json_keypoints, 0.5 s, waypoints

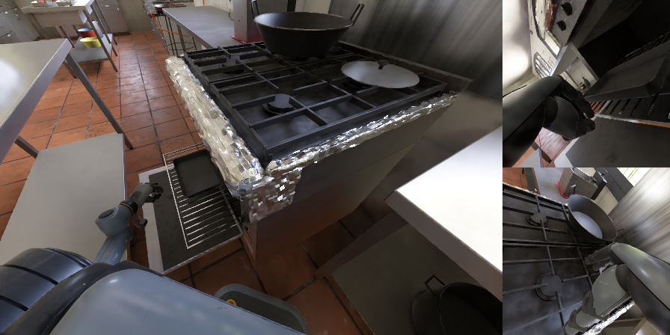R 529 62 1137, 0 0 -100, 100 0 0, 96, tips 17 -13 122, 29 106 124, 6 107 125, -18 107 121. L 422 563 464, 54 5 -84, -83 -10 -54, 0, tips 17 -39 123, 24 -56 125, 6 -55 125, -13 -52 121. Camera 125 24 1138, 64 20 -74, 30 -95 0
{"right": {"points": [528.6, 61.5, 1256.6, 470.5, 61.5, 1136.6, 586.5, 61.6, 1136.6], "thumb": [16.8, -12.7, 121.9], "index": [29.1, 105.9, 123.5], "middle": [5.6, 107.0, 124.6], "ring": [-18.0, 106.8, 121.1]}, "left": {"points": [356.9, 557.6, 564.3, 413.6, 562.5, 458.2, 430.4, 564.5, 469.1], "thumb": [16.7, -38.8, 123.4], "index": [24.3, -56.1, 124.5], "middle": [5.6, -54.8, 124.8], "ring": [-13.0, -52.1, 121.0]}}

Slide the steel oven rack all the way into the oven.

{"right": {"points": [528.6, 61.5, 1256.7, 470.5, 61.6, 1136.7, 586.5, 61.6, 1136.6]}, "left": {"points": [366.4, 551.6, 504.2, 423.4, 552.6, 398.1, 440.2, 553.7, 409.0], "thumb": [20.2, -67.0, 111.0], "index": [23.0, -38.8, 117.7], "middle": [5.6, -43.7, 120.7], "ring": [-13.5, -52.1, 120.9]}}
